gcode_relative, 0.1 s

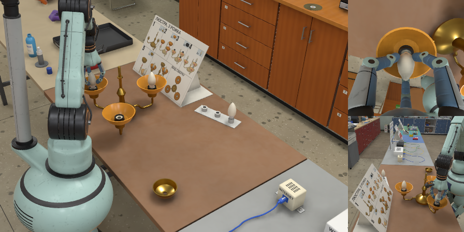R 337 367 139, -1 1 -100, -37 -93 0, 30, tips 0 -22 146, 19 11 146, -21 11 146. Base. Camera -629 -1047 1150, 59 56 -58, 69 -72 0

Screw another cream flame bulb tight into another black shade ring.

G91 G1 X0.0 Y0.0 Z0.0 A0.0 B0.0 C2.0 S28.6
M100 (thumb) 0.0 -4.0 1.1
M100 (index) 3.9 2.2 1.0
M100 (middle) -4.2 3.0 1.0
